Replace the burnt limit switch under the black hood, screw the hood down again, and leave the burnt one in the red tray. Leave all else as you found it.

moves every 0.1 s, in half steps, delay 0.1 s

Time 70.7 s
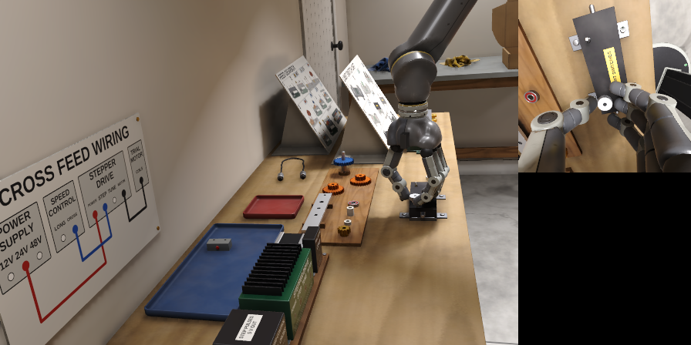C518 R577617537500600500575500434029t500475676i530518676m500527679r470518676e641472538

R501500498500596500500t500496500i500508501m500500499r500507502e457468474
R501500498500600500500t500498500i500505501r500505501e424448452
R498498499500602500500i500503501m500499500r500503501e425452450
R498498501500602500500
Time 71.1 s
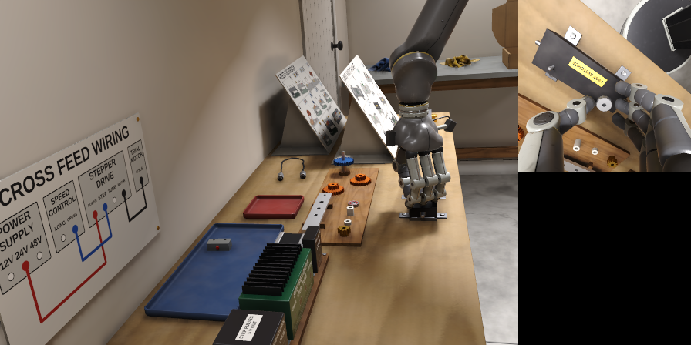C518 R577617537500600500508500400033t500471676i530525678m500527678r470525678e628464530

R501498502500604500500
R501500502500606500500r500501500
R498500499500606500500
R499500498500606500500
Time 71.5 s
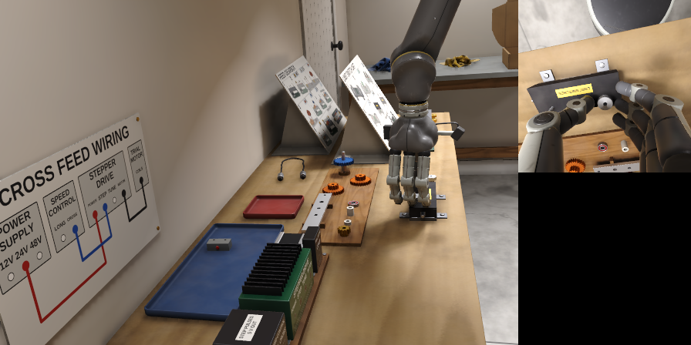C518 R577617537500600500433500425032t500471676i530526678m500527678r470526678e621460525

R502500501500606500500
R502500501500606500500
R500500500500608500500
R500498500500606500500
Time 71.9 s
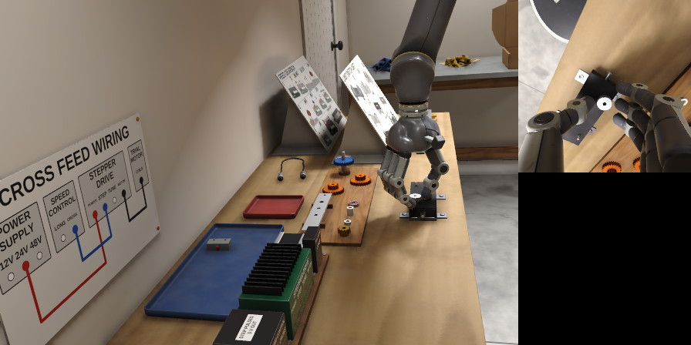C518 R577617537500600500400500499032t500471676i530526678m500527678r470526678e614458520

R500498500500606500500
R501500498500606500500
R500500500500606500500
R500500500500606500500
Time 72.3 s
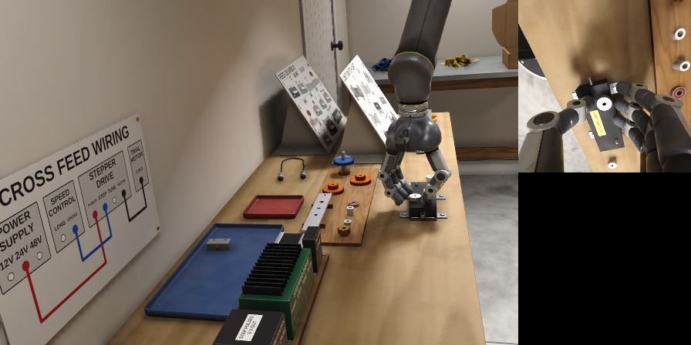C518 R577617537500600500431500572032t500471676i530526678m500527678r470526678e607457514

R500500500500606500500
R500500500500606500500
R500500500500606500500
R500500500500606500500
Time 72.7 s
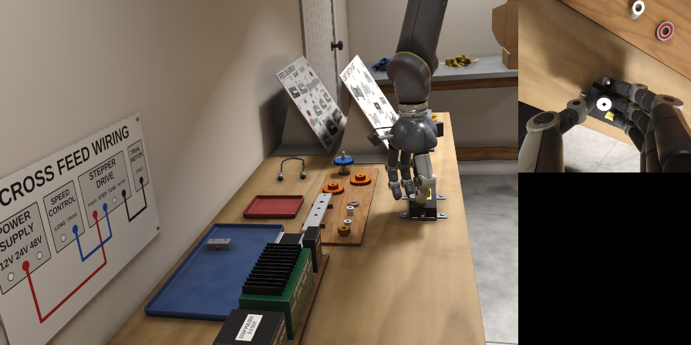C518 R577617537500600500507500600032t500471676i530526678m500527678r470526678e601456509

R500500500500606500500
R501500498500606500500e477500479
R501500498500606500500
R500500500500606500500
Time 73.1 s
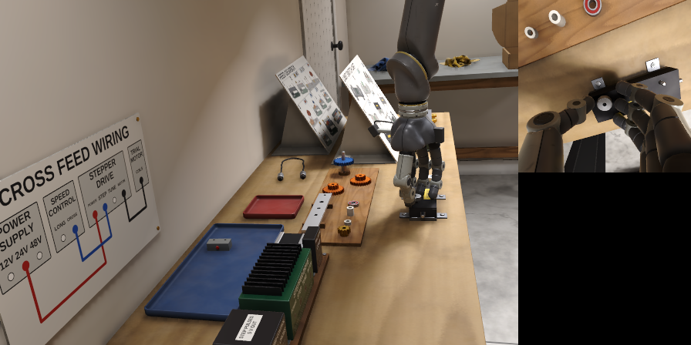C518 R578617537500600500578500563032t500471676i530526678m500527678r470526678e596457505

R500500500501606498500
R500500500501606498500
R498500499502606501500
R500500500502606501500e470508473
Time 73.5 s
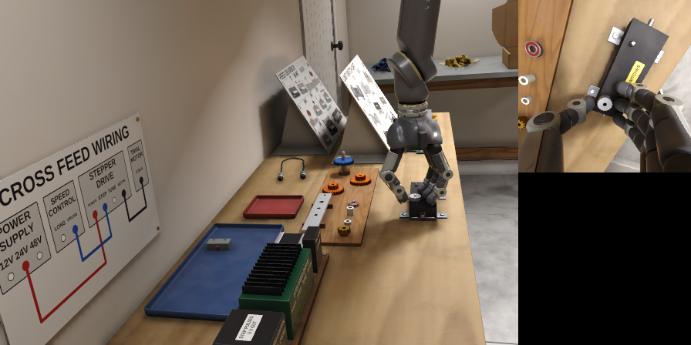C518 R577617537500600500599500485032t500471676i530526678m500527678r470526678e588458498

R502500501500606500500
R500500500500606500500
R498500499501606498500
R500500500501598498500
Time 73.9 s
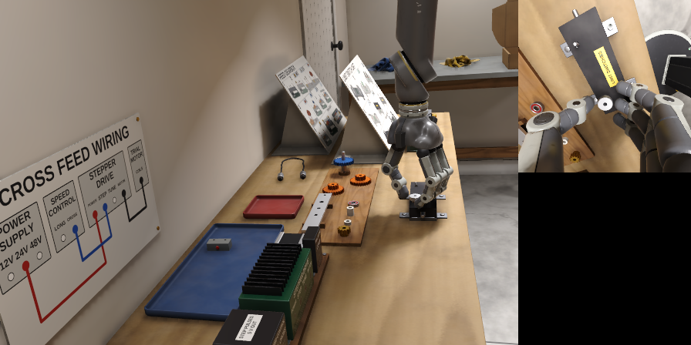C518 R577617537500600500556500417032t500471676i530526678m500527678r470526678e580461490

R500500500500560500500
R502500501500520500500
R502500501
hold
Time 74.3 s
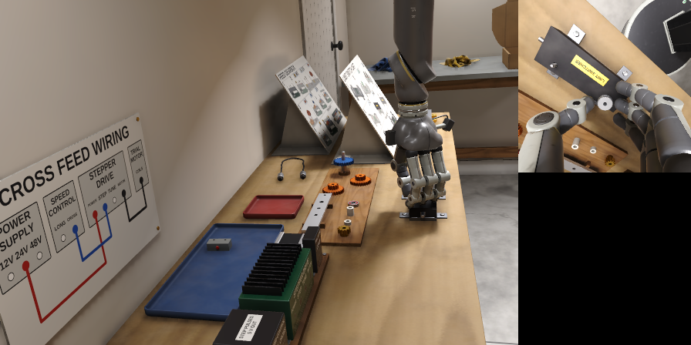C518 R577617537500600500531500405032t500471676i530526678m500527678r470526678e577463487

hold
hold
R500500500500498500500t500504500i500495500m500495500r500496500e506496508
R500500500500494500500e508496508
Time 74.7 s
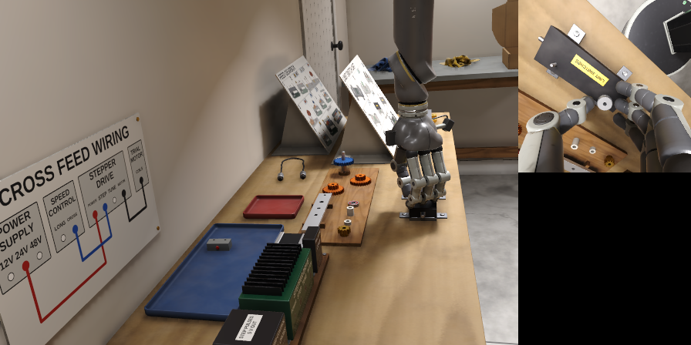C518 R577617537500600500533500405031t500472676i530525678m500526678r470526678e577462488

R500500500500490500500t500504500i500495500m500495500r500496500
R500500500500488500500t500504500i500495500m500495500r500496500
R500500500500480500500t500504500m500499500r500496500
R500500500500468500500t500504500r500496500
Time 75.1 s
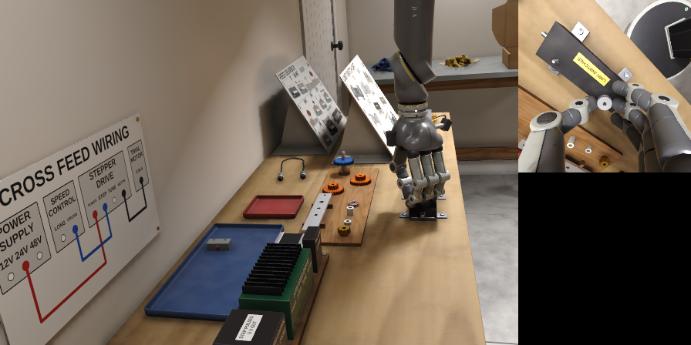C518 R577617537500600500543500409023t500476676i530519678m500522679r470521678e579462489

R501500502500452500500t500503499i500499499m500497499r500500499
R502500501500434500500t500506498i500497499m500493498r500499499
R500500500500414500500t500510496i500496498m500491497r500497499
R500498500500400500500
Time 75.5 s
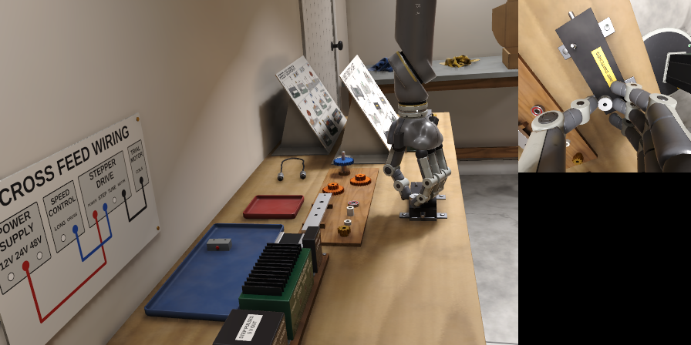C518 R577617537500600500581500441021t500478675i530516677m500522678r470518677e583460494

R500498500500394500500t500510496i500496499m500491497r500496499
R502498499500394500500
R502498501498394499500t500509497m500490497
R502500501498392499500
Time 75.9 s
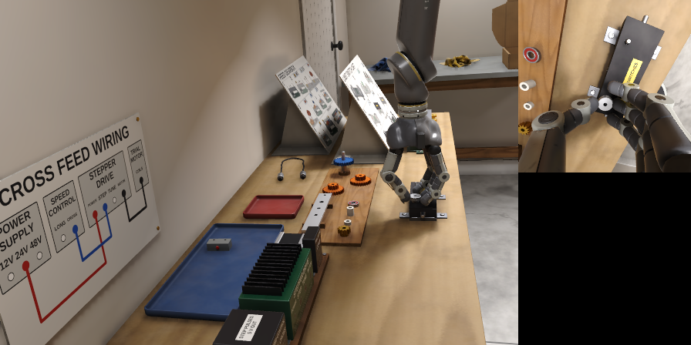C518 R577617537501600500598499519021t500478675i530513676m500522678r470515676e590457500

R502498501499394502500
R502498501499394502500e541494532
R502498501500394500500
R501498502500394500500
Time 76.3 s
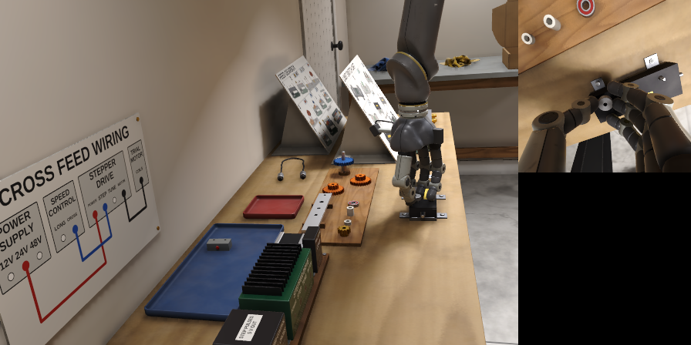C518 R577617537500600500552500585021t500478675i530512676m500522678r470515676e597456506

R501500502500394500500
R501498502500394500500
R499498502498394499500
R499500502498392499500
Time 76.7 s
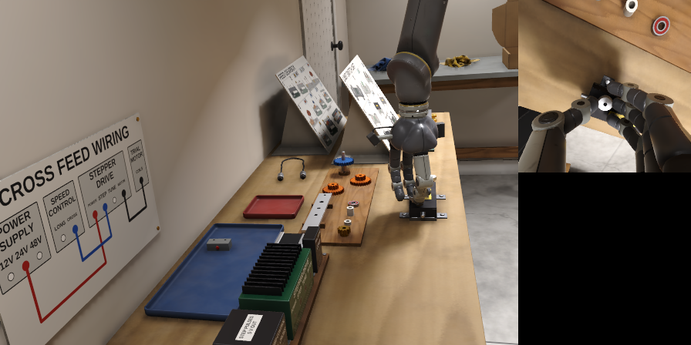C518 R577617537500600500473500596021t500478675i530512676m500522678r470515676e603456511

R499500502500392500500
R499498502500394500500
R499498502500394500500
R498500501498394499500
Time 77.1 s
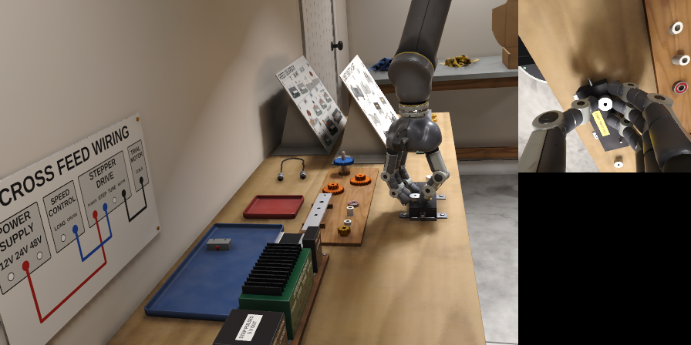C518 R578617537500600501411500545021t500478675i530512676m500522678r470515676e609457516

R498500501498394499500t500510497m500490497e539510532
R498498501500394500500
R498498501500392500500
R498500499500394500500
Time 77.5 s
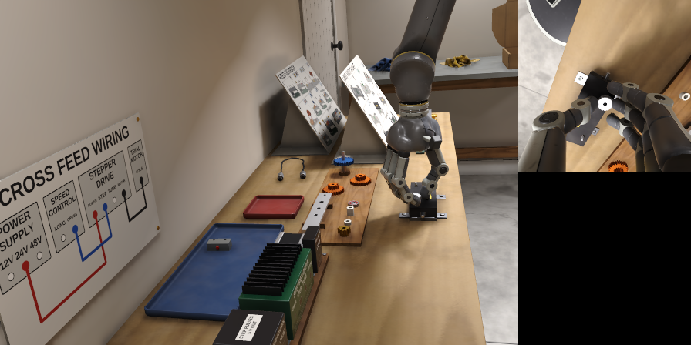C518 R578617537500600500406500465021t500478676i530512676m500522678r470515676e617459522

R498500499500394500500
R498500499500392500500
R498500499498394499500
R498500499498394499500
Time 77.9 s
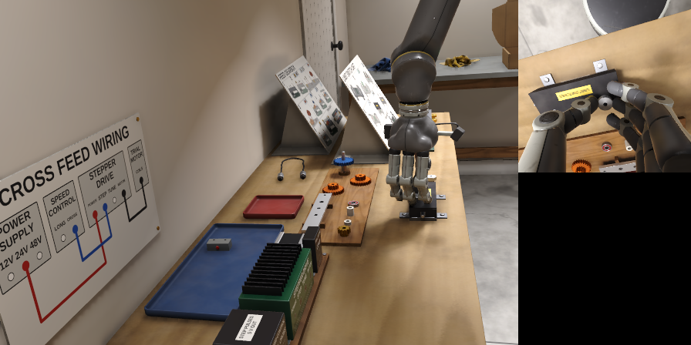C518 R578617537500600500462500408020t500478676i530512676m500522679r470515676e624461527

R499500498500396500500
R499500498500398500500
R501500498500398500500
R501500498500398500500e533518524
